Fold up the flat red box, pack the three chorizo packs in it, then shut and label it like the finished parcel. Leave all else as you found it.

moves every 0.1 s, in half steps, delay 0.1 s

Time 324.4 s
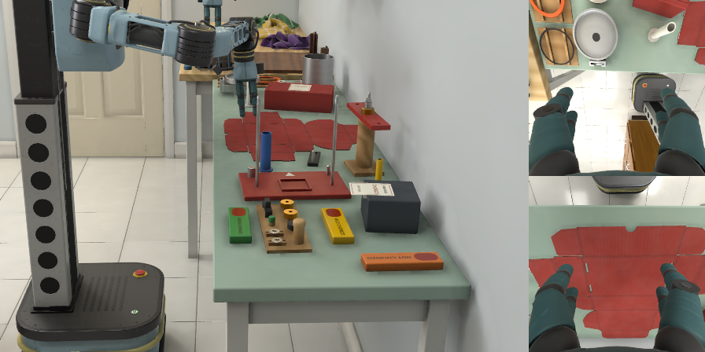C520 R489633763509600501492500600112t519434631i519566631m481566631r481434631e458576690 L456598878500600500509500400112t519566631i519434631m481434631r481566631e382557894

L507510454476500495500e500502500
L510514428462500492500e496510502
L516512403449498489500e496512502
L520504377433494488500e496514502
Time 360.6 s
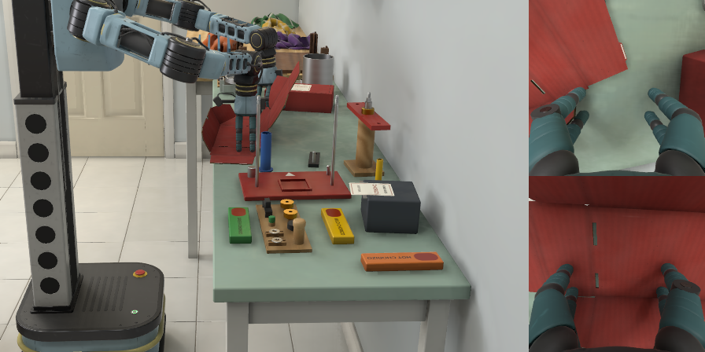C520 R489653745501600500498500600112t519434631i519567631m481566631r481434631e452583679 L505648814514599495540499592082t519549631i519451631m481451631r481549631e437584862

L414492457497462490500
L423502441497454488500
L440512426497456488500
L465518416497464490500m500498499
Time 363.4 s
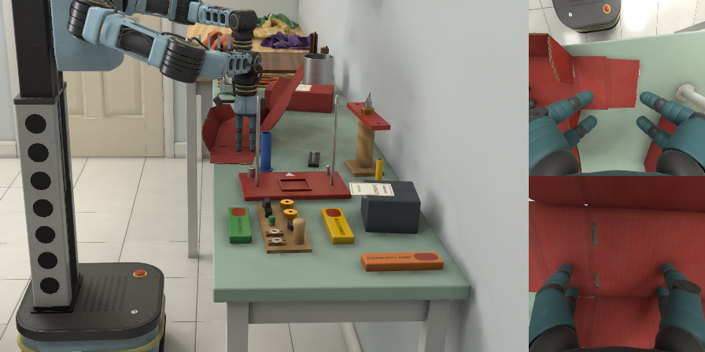C520 R488653745500600500498500600112t519434631i519566631m481566631r481434631e452583679 L484636812500600500504500600045t519530614i519469616m481470615r481530615e433581868

Rm500494503 L502534504t500492496i500508495m500508496r500492496
L502532504t500497499i500504498m500503498r500497498
L500532504t500497500i500503499m500504499r500496499
L500532504t500499500i500502499m500502499r500498499
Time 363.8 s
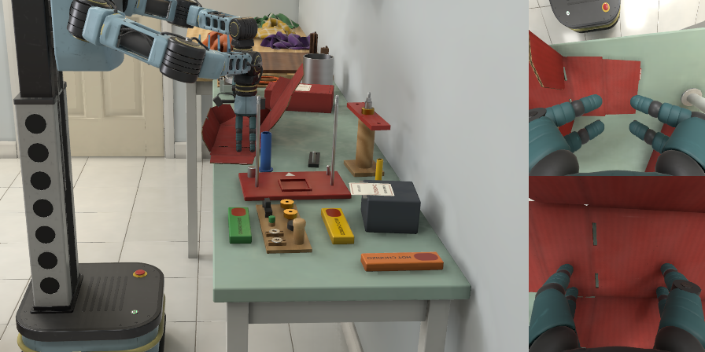C520 R488653745501600500498500600112t519434631i519566631m481566631r481434631e452583679 L484641813500600500504500600029t519522609i519477610m481477610r481523609e432583868

L500534504t500496498i500506497m500506497r500494497
Rt500506502m500494502 L502534502t500498499i500503499m500503499r500497499
L500534504t500496498i500507497m500506497r500494497
Rr500508502 L500532504t500501501i500499501m500499501r500501501
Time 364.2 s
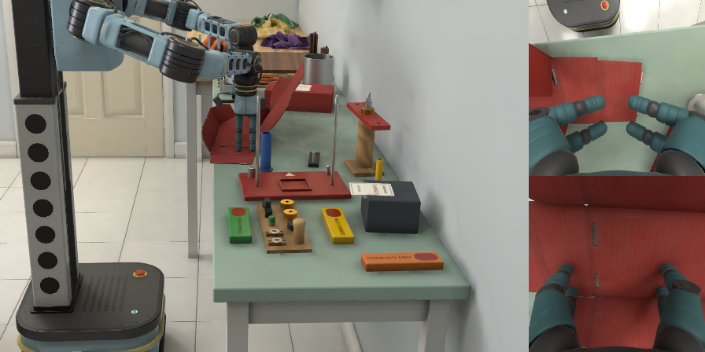C520 R488653745501600500498500600112t519434631i519566631m481566631r481434631e452583679 L484648814500600500504500600022t519519608i519481608m481481608r481519608e431586868

L500532504
L500532504m500497502r500503502
L500530502
Rm500494502 L502526500
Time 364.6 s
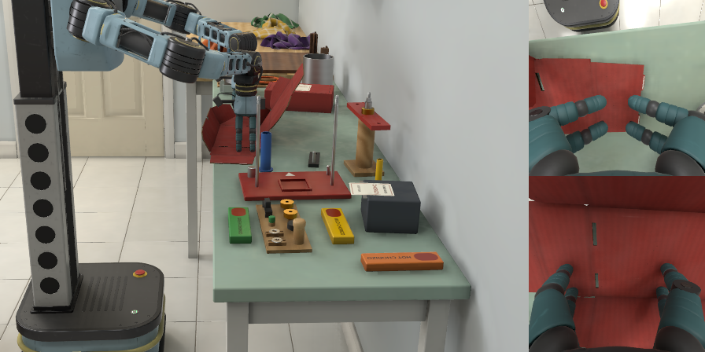C520 R488653745501600500498500600112t519434631i519566631m481566631r481434631e452583679 L484653815500600500504500600023t519520609i519480609m481481609r481519608e430588868

Rr500507503 L502530498
L504540498500502500500e505508490
R496524498500496500500 L498538498500500500500
R500524498500490500500i500489504 L486528501502492500500i500500501
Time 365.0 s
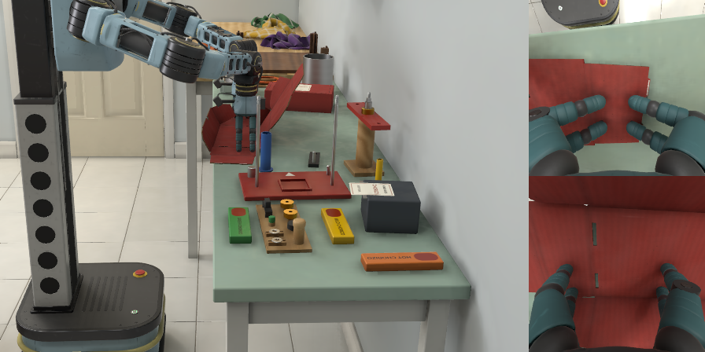C520 R488653745501600500498500600112t519434631i519566631m481566631r481434631e452583679 L484657815500600500504500600023t519520608i519480608m481481608r481520608e431589867

R504524500500486502500 L474526500502486502500
R506524500500482502500m500494501 L466524500500484502500t500500501i500501501m500501500r500499500
R508524502500480500500 L464524500500484502500t500497500i500504499m500505499r500495499
R510524503500478500500i500489504 L466524500500484500500t500496498i500507497m500508497r500492497
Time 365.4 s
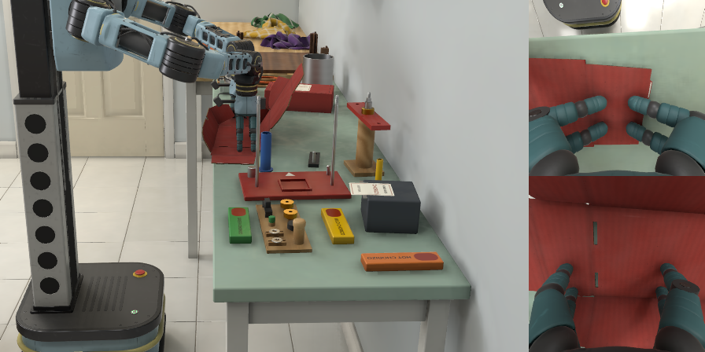C520 R489653745500600500492500600112t520434631i519566631m481565631r481434631e453583680 L481658815500600501497499600020t519519607i519482607m481482607r481518607e429589869

R510524503500480500500 L466526498500484500500t500497499i500505498m500505498r500494498
R510524503500480500500t498506502m500496502 L464530496500484500500t500500501i500501500m500501500r500499500
R506524500500484500500m500497502 L468512494502486500500t500505503i500493504m500493504r500507504
R504524500t497506502m500498501 L480478495506492500500t500507504
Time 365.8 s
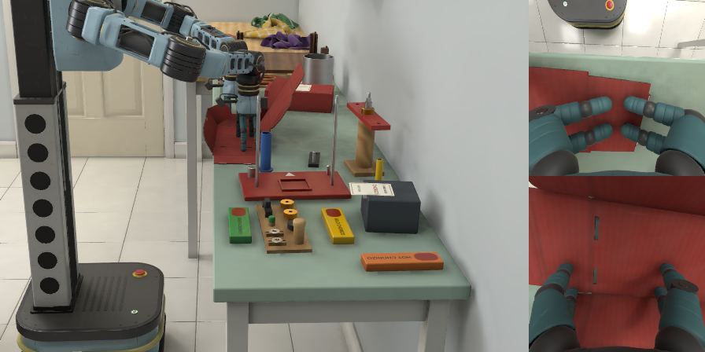C520 R490653746500600500483500598112t520434631i519565632m481563631r481434631e453583681 L476658814500600502488498599012t519515606i519487605m481487605r481513606e427589870

Rm500499501 L492470496t500508504
Rt497505502i500490503 L502472498i500496502m500496502
Rm500500501 Lt500501500i500499501
Lt500498499
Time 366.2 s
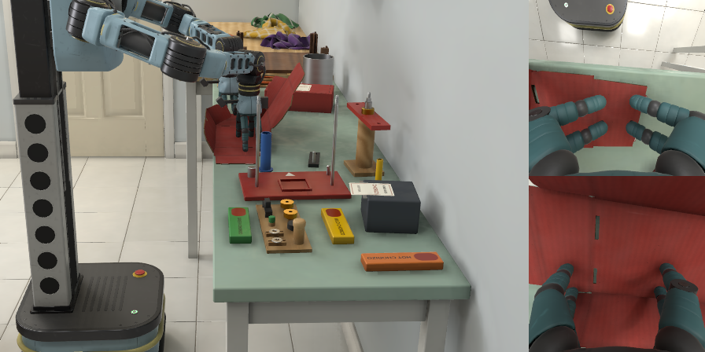C520 R490653746500600500481500598112t519435631i519565632m481564632r481434631e453583681 L473654814500600504485496599026t519522610i519480609m481480609r481520609e427588871

Rm500501500
R502502500500500500500i500491503
Rt498504502
Rm500502499
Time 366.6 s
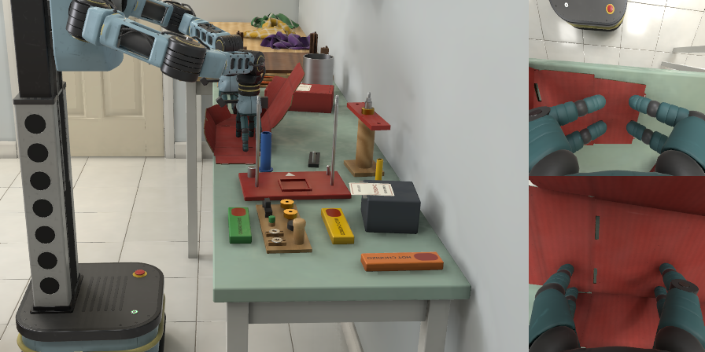C520 R490652746500600501482499598111t518436632i519563632m481564632r481435632e453583681 L474654814500600504485496599024t519520609i519480609m481480609r481520609e427588871

Ri500494501r500505502
Rt499502501i500495501
Ri500496501r500504502
Rt500501500i500498501r500503501
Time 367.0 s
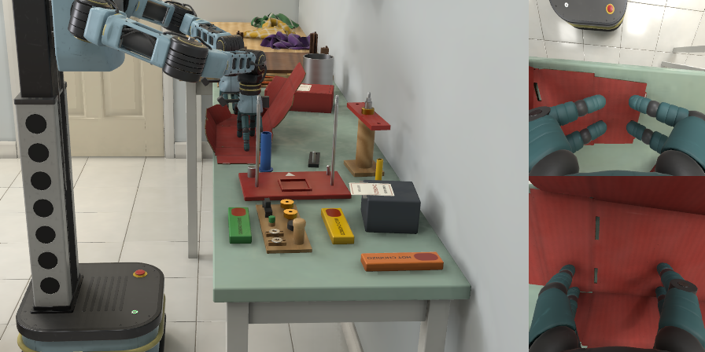C520 R491652746500600500482500598109t517436632i519561633m481565631r481436632e453583681 L474654814500600504485496599024t519520609i519480609m481480609r481520609e427588871

R498508498i500499501 L498500500
R498522498500496500500t501500500i500499500 L498494500
R496532498500492500500t501500500i500501500r500502501 L496488502490500499500
R496532498 L493482516448500495500
R496532498t500500499i500501500r500502500 L492482532410500491500
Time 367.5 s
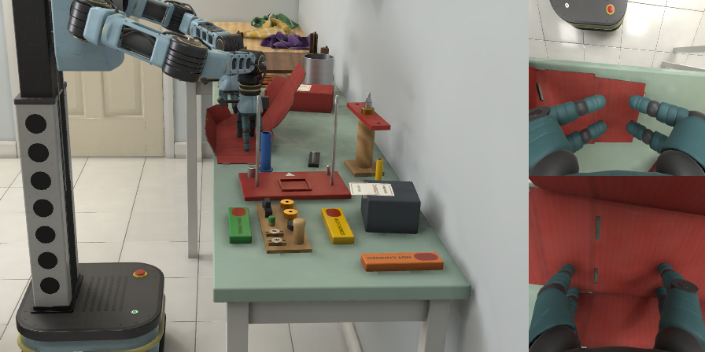C520 R491653746500600500480500598111t518435632i519563632m481566631r481436632e453583681 L473653814500600503485497599024t519520609i519480609m481480609r481520609e427588872

Rr500502500 L495492548409500486500
Rt500499499i500501499r500501500 L499504550433498488500
Ri500502499 L502510534464498492500
Ri500503499 L503508516
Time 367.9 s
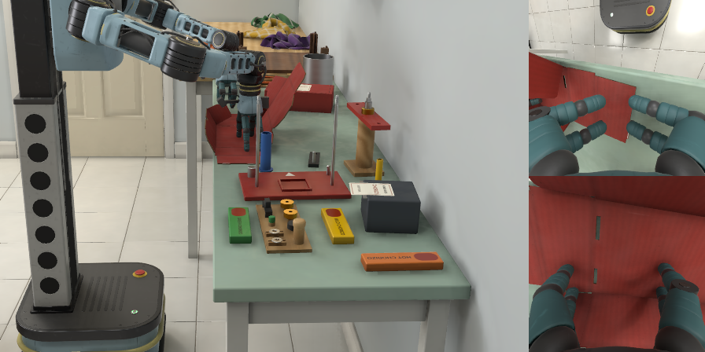C520 R491653746500600501480499598112t518435631i519563632m481566631r481435631e453583681 L472651819506590456487544589024t519520609i519480609m481480609r481520609e408586885

hold
Ri500504499
Rt500499501
Ri500504499r500501501
